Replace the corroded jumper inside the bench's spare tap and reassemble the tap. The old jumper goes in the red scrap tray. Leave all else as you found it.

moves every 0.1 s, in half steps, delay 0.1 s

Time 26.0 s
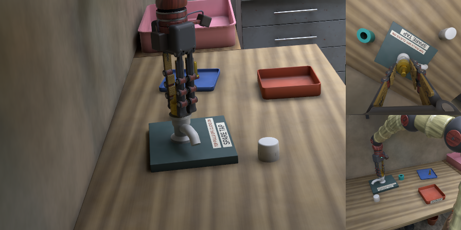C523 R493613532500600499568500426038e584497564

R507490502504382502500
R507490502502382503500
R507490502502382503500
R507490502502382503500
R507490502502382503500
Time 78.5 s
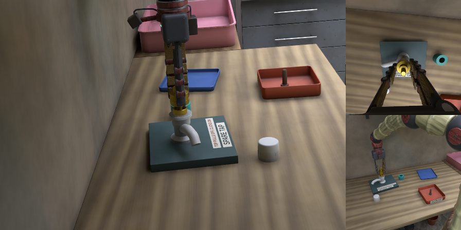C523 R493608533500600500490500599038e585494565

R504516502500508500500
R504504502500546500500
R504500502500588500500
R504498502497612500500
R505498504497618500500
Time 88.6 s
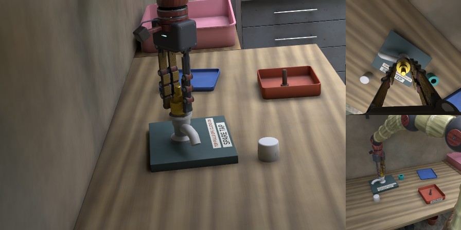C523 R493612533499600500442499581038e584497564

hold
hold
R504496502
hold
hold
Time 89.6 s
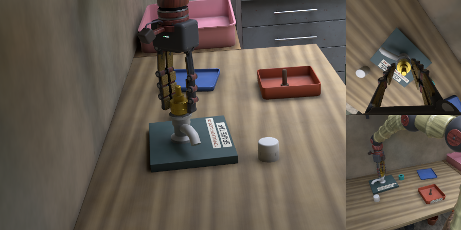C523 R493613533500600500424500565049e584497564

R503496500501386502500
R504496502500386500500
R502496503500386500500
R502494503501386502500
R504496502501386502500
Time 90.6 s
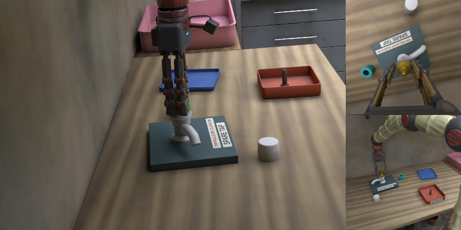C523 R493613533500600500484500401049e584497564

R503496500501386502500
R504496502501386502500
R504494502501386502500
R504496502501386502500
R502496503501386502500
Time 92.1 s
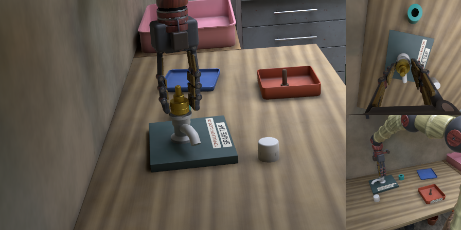C523 R493613532500600500596500529049e584498564

hold
R503496500500500500460
R504496502500500500460
R507496502500500500461
hold
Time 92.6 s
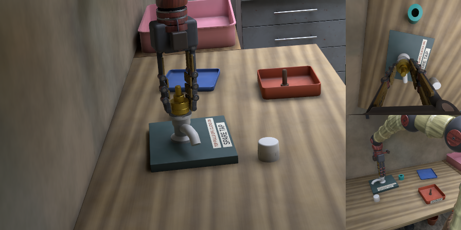C523 R493613532500600500596500529039e584497564

hold
hold
hold
hold
hold
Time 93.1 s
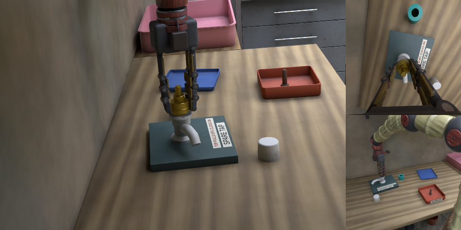C523 R493613532500600500596501529038e584497564

R507496502500544500500
R507496502499588498500
R507496502499612498500
R507496502499616498500
R507496502499616498500
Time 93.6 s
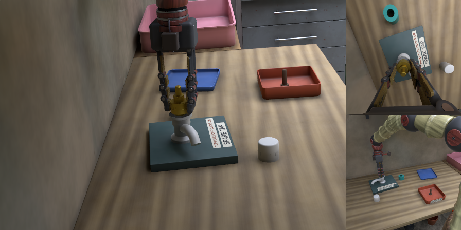C523 R493613532499600500598501481038e584497564

R507496502497616500500
R507496502496616498500
R507496502496616498500
R507498502496616498500
R507498502496616498500
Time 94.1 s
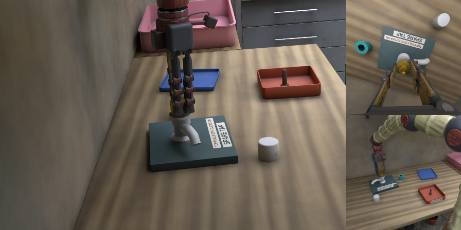C523 R493613533499600501526501403038e585497564

R507498502496616498500
R507498502496614498500
R507498502494614499500
R507498502494616499500
R507498502496616501500
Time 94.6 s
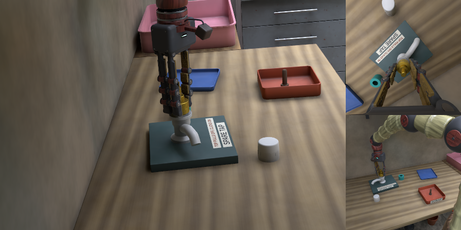C523 R493613533500600501432500427038e584498564

R506498501497616500500
R506498501497616500500
R506498501498616501500
R507498502498616501500
R507498502498614501500
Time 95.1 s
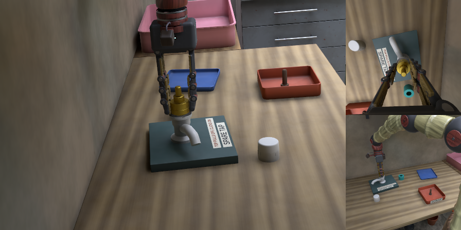C523 R493613532500600500402500519038e584498564

R505498504497614500500
R505498504497608500511
R505498504500570500500
R505498504499530498500
Re489514496
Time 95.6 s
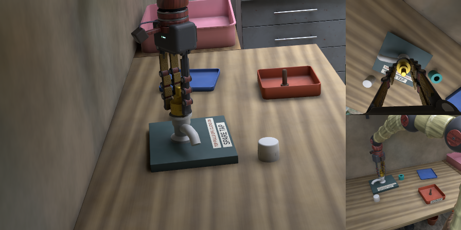C523 R493613532499600500446499584038e584497564

R505498504500500500500
R503494500
R504496499500492500500
R503494500500454500500
R504496502501414502500
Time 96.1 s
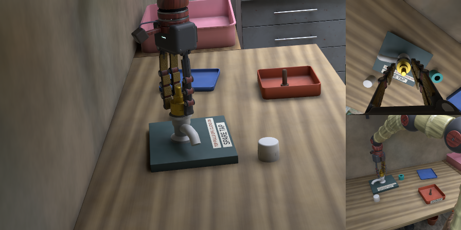C523 R493613532500600500443500582049e584497564

R502494503501392502500
R504496502501386502500
R503496500500386500500
R504496502501386502500
R502496503501386502500
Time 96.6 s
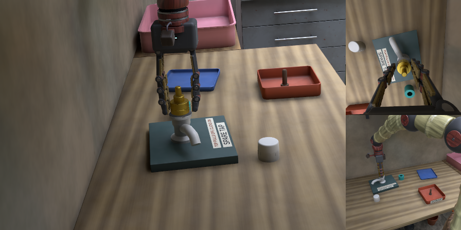C523 R493613532500600500400500501049e584497564

R504494502501386502500
R504496502503386500500
R504494502503386500500
R504496502501386502500
R503496500500386500500
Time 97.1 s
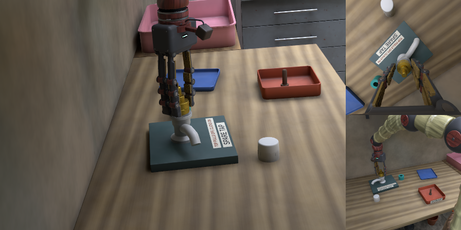C523 R493613533500600500446500416049e584497564

R504496502501386502500
R502494503501386502500
R504494502501384502500
R503496500503386500500
R503496500501386502500
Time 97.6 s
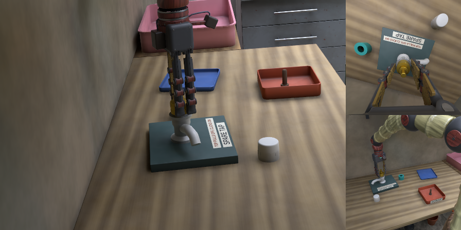C523 R493613533500600500543500410049e584497564

R503496500501386502500
R502494503501386502500
R504496502501386502500
R504496502501386502500
R504496502501392502500
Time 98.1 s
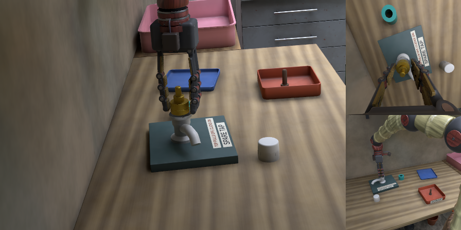C523 R493613532500600500599500488049e584497564

R504494502500430500500
R503494500500472500500
hold
R504496502500500500486
hold
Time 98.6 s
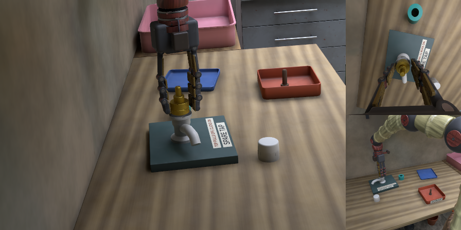C523 R493613532500600500596500529049e584497564

R502496503
hold
hold
hold
hold
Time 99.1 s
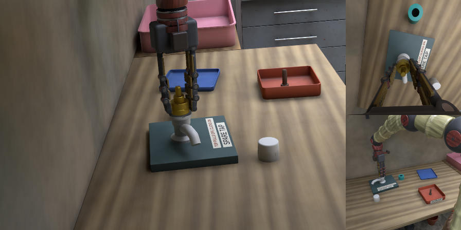C523 R493613532500600499596500529038e584497564

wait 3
R507496502500544500500
R507496502500588500500
R507496502499610498500
R507496502499612498500
R507496502499612498500
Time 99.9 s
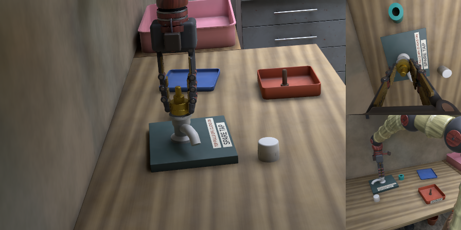C523 R493613532499600500600501491038e584497564

R507496502499612498500
R507498502499612498500
R507498502497612500500
R507498502496612498500
R507498502496612498500
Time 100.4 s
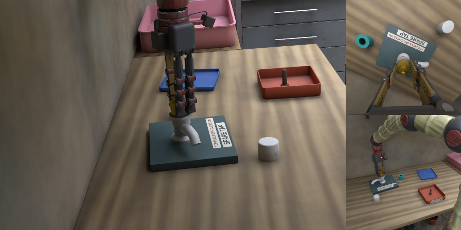C523 R493613532499600501540501408038e584497564

R507498502498612497500
R507498502498612497500
R507498502499612498500
R507498502497612500500
R507498502497612500500
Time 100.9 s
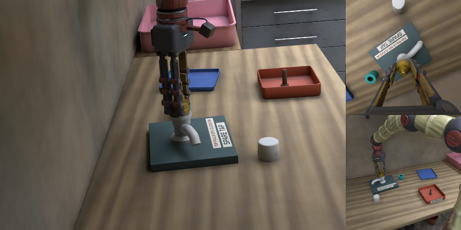C523 R493613532500600500446500416038e584497564

R507498502497612500500
R507498502499612498500
R507498502499612498500
R507498502499612498500
R507498502499614498500
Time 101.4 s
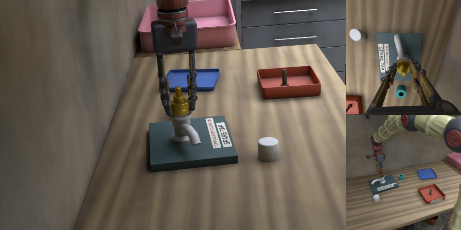C523 R493613532499600500400499497039e584497564

R504498502497614500500
R506498505499606498500
R508498504499572498505
hold
hold
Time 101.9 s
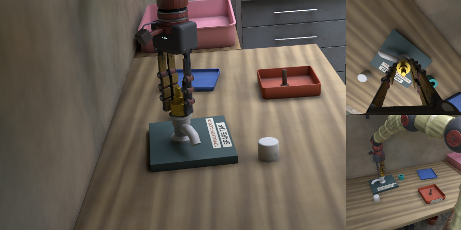C523 R493613532499600500431500572039e584497564

hold
hold
hold
R508498504502502499520
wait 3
R503494500
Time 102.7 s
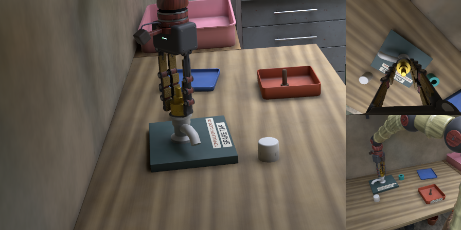C523 R493614533500600500436500577043e584497564

hold
hold
hold
hold
hold
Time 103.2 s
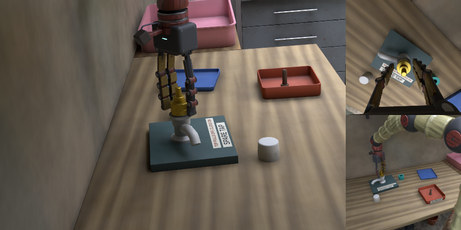C523 R493613532500600500436500577058e584498564

hold
hold
R504494502
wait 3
R504482502498500501510
R504464502
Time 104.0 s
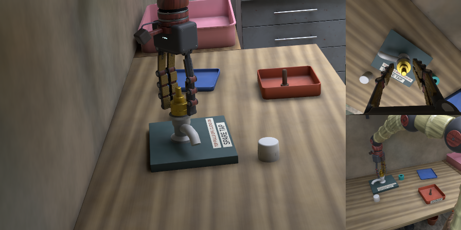C523 R493613532500600500436499577058e584497564

R504434502
R504416505
R503402518
R504406538
R503432569
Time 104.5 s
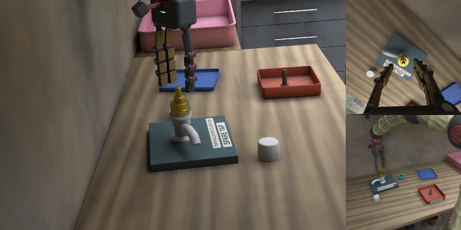C523 R493600533499600500436499577062e588488566

R500466591
R498502605
R497524604
R501544596
R501558586
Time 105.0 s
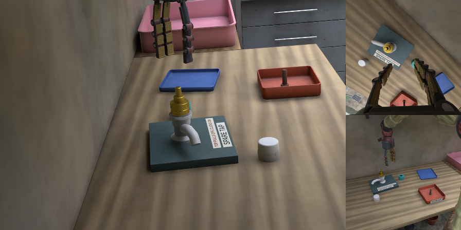C523 R493592555499600499436500577068e589480577

R500572576
R500580566
R501584547
R503580533
R502562516
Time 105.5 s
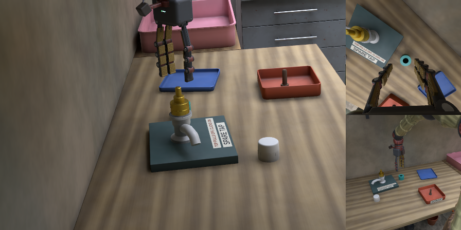C523 R492611573500600499436501577068e584488586

R503540508
R504516502
R504502502
hold
hold
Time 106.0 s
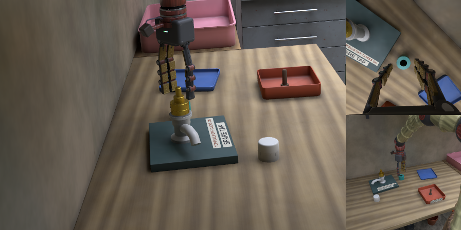C523 R492621575500600500436500577068e581494586

R503508500
R503522500
R503540500
R503548500
R504544502
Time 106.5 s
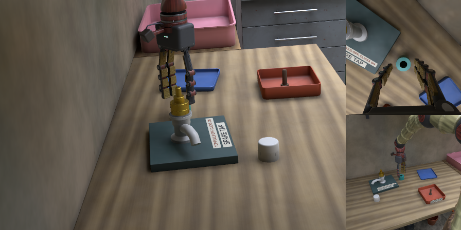C523 R492624575499600500436500577068e580497586

R504530502500500500500
R501512502
hold
hold
R504496502500500500478
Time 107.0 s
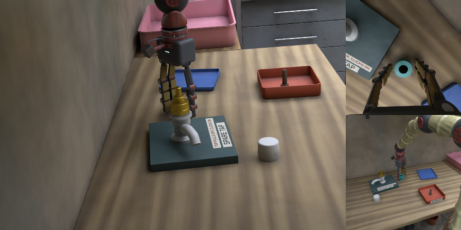C523 R492633575500600500436500577068e579503586

R504496502
hold
hold
hold
hold
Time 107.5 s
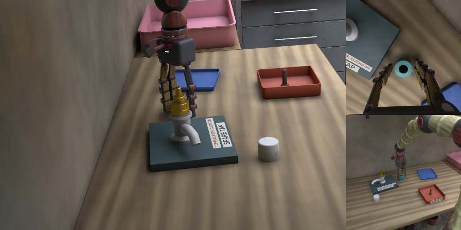C523 R492633575500600500436500577063e579503586

hold
hold
hold
hold
R503482500500500500497
R503464500
